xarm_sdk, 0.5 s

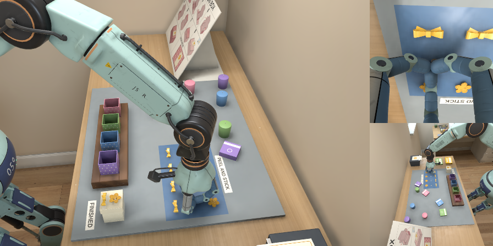R 554 -246 15, 1 0 -100, 53 85 0, 1, tips 0 -10 132, 7 4 132, -7 4 132. Base. Camera 438 -690 673, 15 74 -66, 98 -20 1
arm.set_servo_cartesian([553.8, -245.8, 15.2, 180.0, 0.5, 148.2])
arm.set_gripper_position(8)
arm.move_thumb(0.0, -9.7, 132.4)
arm.move_index(7.2, 3.7, 131.6)
arm.move_middle(-7.4, 3.7, 132.2)
base.move(0.0, 0.0, 0.0)

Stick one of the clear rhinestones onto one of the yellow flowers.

arm.set_servo_cartesian([553.8, -245.8, 21.1, 180.0, 0.5, 148.2])
arm.set_gripper_position(113)
arm.move_thumb(0.0, -17.3, 133.0)
arm.move_index(14.8, 8.2, 132.7)
arm.move_middle(-14.9, 8.2, 132.8)
base.move(0.0, 0.2, 0.0)
